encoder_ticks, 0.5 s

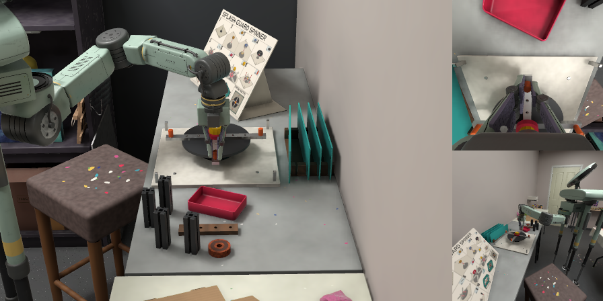R joints -37 102 83 110 -101 -95 46, 665 -140 81, 4 7 -100, -87 50 0, 11. Torso joints 618. Base. Camera -73 -1501 908, 44 77 -47, 86 -50 -2
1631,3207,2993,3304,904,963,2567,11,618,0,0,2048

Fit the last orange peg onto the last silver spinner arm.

1643,3193,3022,3309,934,971,2555,0,618,0,0,2048
